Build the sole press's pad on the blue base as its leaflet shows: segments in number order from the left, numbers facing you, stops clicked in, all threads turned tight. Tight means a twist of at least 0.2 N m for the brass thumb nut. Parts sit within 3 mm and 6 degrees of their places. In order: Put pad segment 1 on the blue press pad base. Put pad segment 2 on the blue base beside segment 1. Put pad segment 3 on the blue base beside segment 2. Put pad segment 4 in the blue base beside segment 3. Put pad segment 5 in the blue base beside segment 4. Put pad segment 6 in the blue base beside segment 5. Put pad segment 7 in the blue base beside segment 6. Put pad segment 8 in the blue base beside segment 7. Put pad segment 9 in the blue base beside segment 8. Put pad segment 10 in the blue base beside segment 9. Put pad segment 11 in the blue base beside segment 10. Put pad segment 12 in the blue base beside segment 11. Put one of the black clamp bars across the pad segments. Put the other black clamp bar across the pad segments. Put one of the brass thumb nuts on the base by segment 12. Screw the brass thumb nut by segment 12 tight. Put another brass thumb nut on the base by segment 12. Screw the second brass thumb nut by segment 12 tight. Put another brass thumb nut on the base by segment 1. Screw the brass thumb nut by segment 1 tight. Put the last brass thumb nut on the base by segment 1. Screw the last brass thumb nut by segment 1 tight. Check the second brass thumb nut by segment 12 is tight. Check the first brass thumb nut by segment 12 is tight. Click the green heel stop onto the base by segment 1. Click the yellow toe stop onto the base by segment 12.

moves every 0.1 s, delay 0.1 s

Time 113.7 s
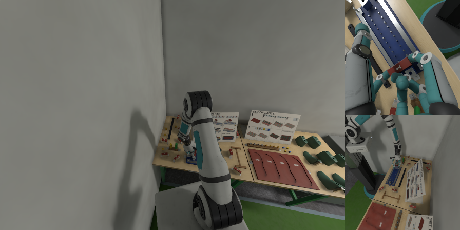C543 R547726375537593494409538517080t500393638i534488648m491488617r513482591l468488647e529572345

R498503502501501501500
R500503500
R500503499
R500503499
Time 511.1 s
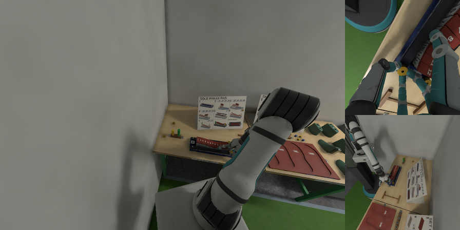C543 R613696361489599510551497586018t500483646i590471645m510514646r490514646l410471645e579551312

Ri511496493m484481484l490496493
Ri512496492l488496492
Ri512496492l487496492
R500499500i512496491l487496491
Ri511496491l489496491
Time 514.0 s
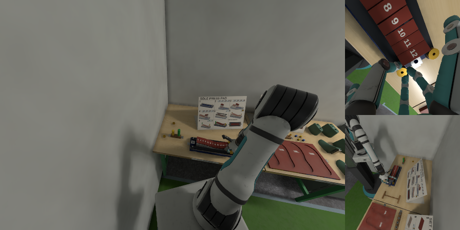C543 R612696361504599514600497491018t500485646i611464630m514509645r496518646l389464630e575548311

R501498498500506500500
R501498498500506500500
hold
hold
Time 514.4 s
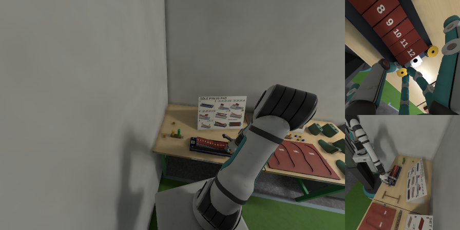C543 R612696361505599514599498483018t500485646i611464630m514509645r497518646l389464630e575548311

Rt500511492m496499496r501495496
Rt500491498m504506500r496506500
hold
R501498498t500490498m504506500r495505500
R500499498500501500500t500488501m503506500r494505500
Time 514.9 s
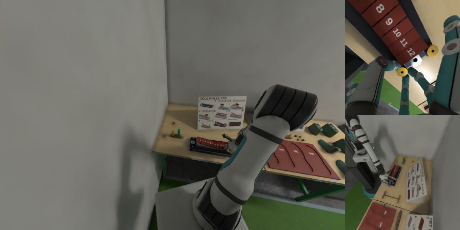C543 R613696361505599514598498483027t500479644i611464630m516513645r495522645l389464630e575548311

Rt500493502m503509501r491504501
Rt500496503m501508501r492502501
Rm500506501r494500501
Rm499503501r496499501
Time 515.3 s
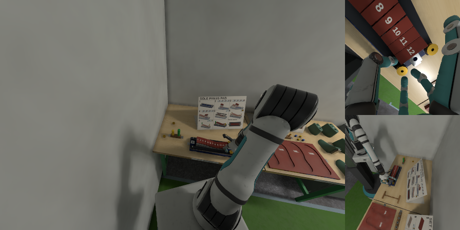C543 R613696361505599514598498482044t500469645i611464630m520521646r486526646l389464630e575548311

Rm499502501
hold
hold
R499489499
R498479499
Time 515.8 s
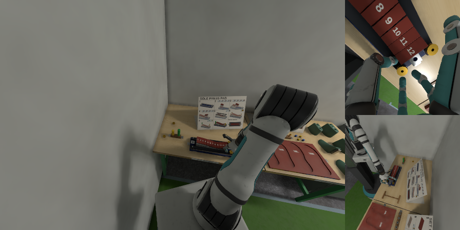C543 R613696361505599514598498482046t500469646i611464630m519525647r482525647l389464630e575548311

R495474500
R492476501
R487486502
R483497502500500500500
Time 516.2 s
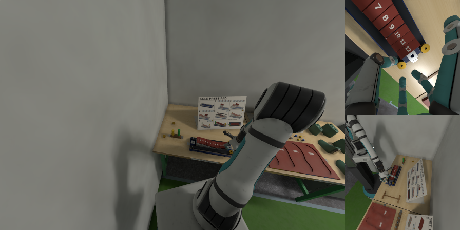C543 R611686361505599514598498482046t500469646i611464630m519525647r482525647l389464630e569543306

R487506502
R493510501
R497508500
hold
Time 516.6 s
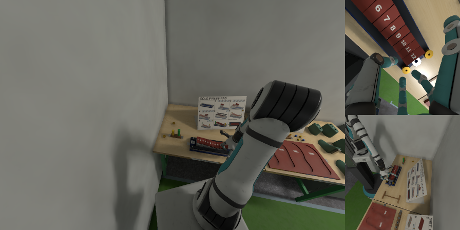C543 R605688362505599514598497482046t500469646i611464630m519525647r482525647l389464630e567542307

hold
hold
Rt500502500m498498500r501498500
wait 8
R499487500500499500500
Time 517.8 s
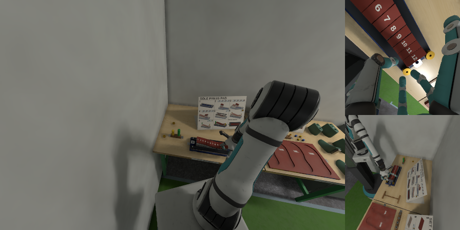C543 R605688362505599514598498482041t500471646i611464630m517523647r483523647l389464630e568543307

R498473500500498500500
R495459501499497500500
R491449503499496499500
R483446508499494499500
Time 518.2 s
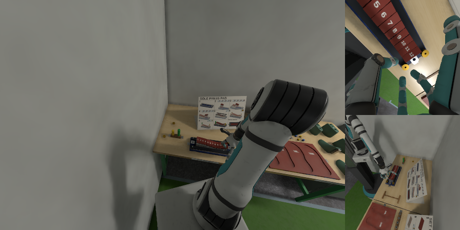C543 R604678363505599514599497484041t500471646i611464630m517523647r483523647l389464630e562539301

R475449512498493500500
R465458517498493500500
R456468521498493500500
R449482524498492501500
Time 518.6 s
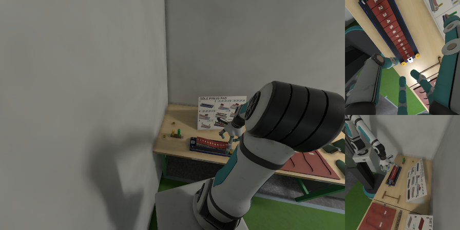C543 R593656368505599512600496494041t500471646i611464630m517523647r483523647l389464630e551534289

R447492527498492501500
R447498530498492500500
R448500531498491500500
R449500534499490501500
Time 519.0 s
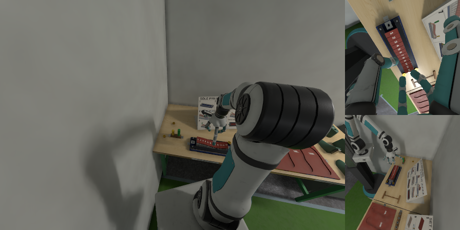C543 R571651379505599509600495506041t500471646i611464630m517523647r483523647l389464630e547534291

R450500536499490501500
R452501538498491501500
R454501540498491501500
R456500542499490501500
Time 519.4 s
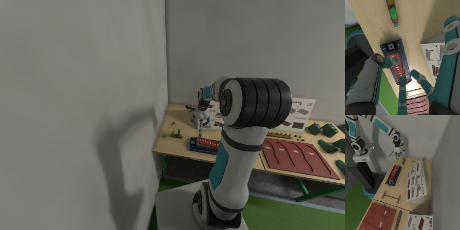C543 R549651395504600507598495521041t500471646i611464630m517523647r483523647l389464630e543537303

R458500543499490501500
R459501543499491501500
R460504544499491501500
R462511543499491501500
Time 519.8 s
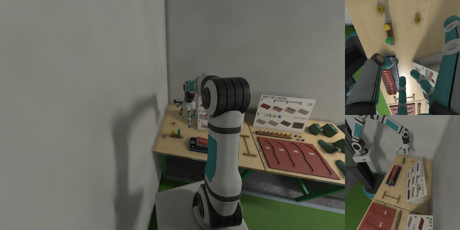C543 R530652414503600504594496535041t500471646i611464630m517523647r483523647l389464630e538545319

R464520541499492501500
R468531536499493501500
R474541530500493501500
R481550522500493501500
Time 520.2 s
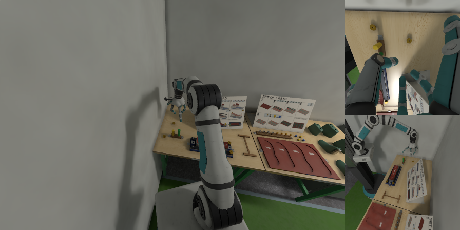C543 R513660432502600501589498546041t500471646i611464630m517523647r483523647l389464630e530561337

R487554515500493501500
R493551509500495501500
R497544505500496501500
R500533502
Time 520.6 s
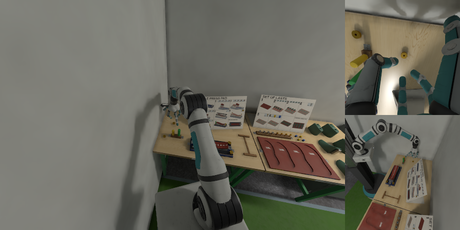C543 R506683439501600500584500554041t500471646i611464630m517523647r483523647l389464630e526578348

R501522500501499501500
R501510499
hold
hold
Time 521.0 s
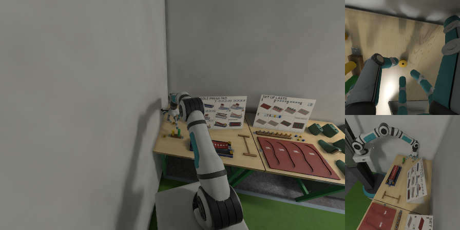C543 R506694440500600500583500556041t500471646i611464630m517523647r483523647l389464630e525584351

hold
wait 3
R503499499
hold
hold
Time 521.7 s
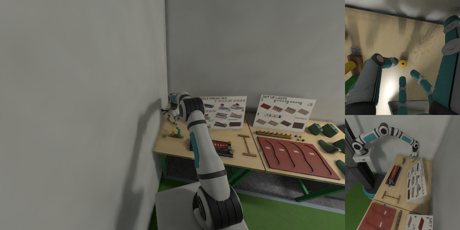C543 R506694440500600500583500556041t500471646i611464630m517523647r483523647l389464630e526584351

hold
R503510499
R506522500500499500500
R505524500
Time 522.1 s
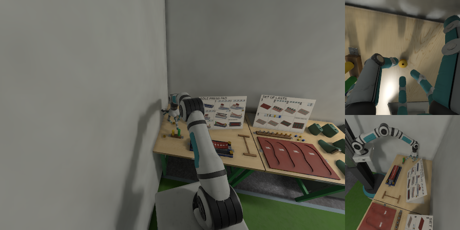C543 R507697440500600500582500557041t500471646i611464630m517523647r483523647l389464630e526585352

R502517500
R501509499
hold
hold
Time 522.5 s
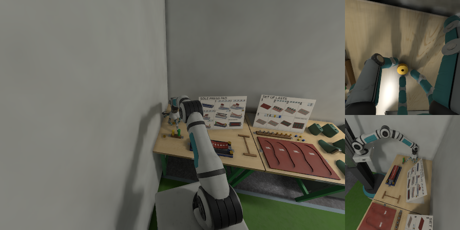C543 R508704440500600500582500557041t500471646i611464630m517523647r483523647l389464630e526590354

hold
Rt500503500i502500499m498497500r502497500l498500499
Rt500506500m496494500r504494500
Rt500509501m494492500r506491500l499500500
Rt500510500m497495499r504495499
Rt500505500m496495499r504495499
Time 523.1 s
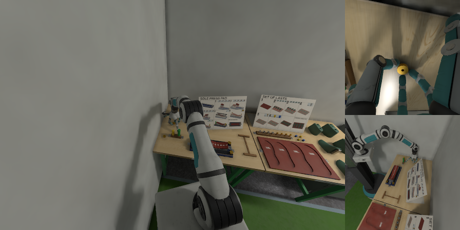C543 R508704440500600500582500557031t500477647i613463628m514518647r486519647l387463628e526590354

Rt500501499m499499499r501499499
Rt500509494i499500502m494491495r506492495l503501503
Rt500519488i496501503m489485489r510486490l506502505
Rt500526483i494502505m486480485r513481486
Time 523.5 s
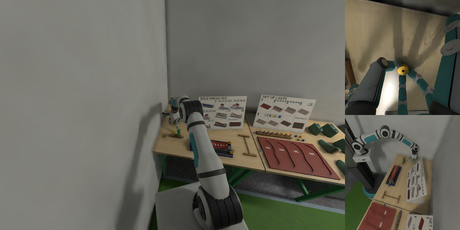C543 R508704440500600500582500557022t500481646i613464629m511516646r490514646l388464629e526590354

Rt500523486i494502505m488481487r511485489l506502505
Rt500517490i494502505m491485491r508489493l506502505
Ri494502505m492485491l506502505
Ri494502504l506502504
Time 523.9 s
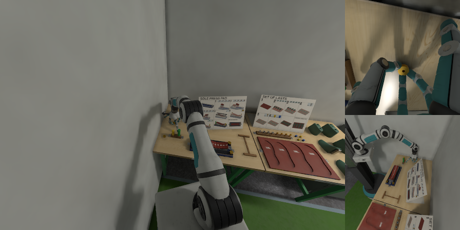C543 R508704440500600500582500557018t500483645i607465634m510515646r491513644l395466635e526590354

Ri494502504m492484490l506502504
Ri494502504l507502504
Ri493502504l507502504
Ri494502504l507502504
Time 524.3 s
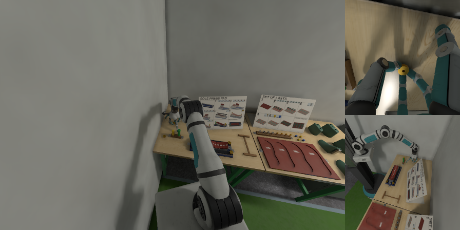C543 R508704440500600500582500557018t500483645i599468639m511515646r491513645l402468640e526590354

Ri494502503l506502503
Ri495502503l505501502
Ri511496493l490497493
Ri513496491l487496492
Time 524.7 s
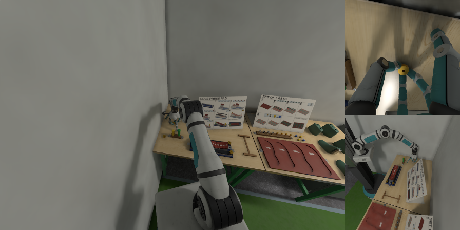C543 R508704440500600500582500557018t500483645i592470643m511515646r492513645l409471644e526590354

Ri512496492l486496491
Ri509497492l488496491
Ri508497493l490497492
hold
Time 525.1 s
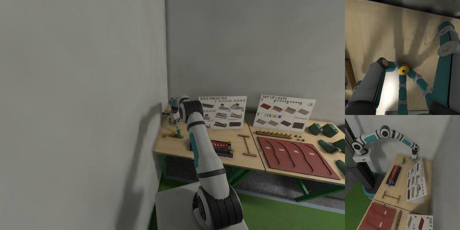C543 R508704440500600500582500557018t500483645i605466635m511515646r492513645l396466635e526590354

hold
hold
hold
hold
R501487499
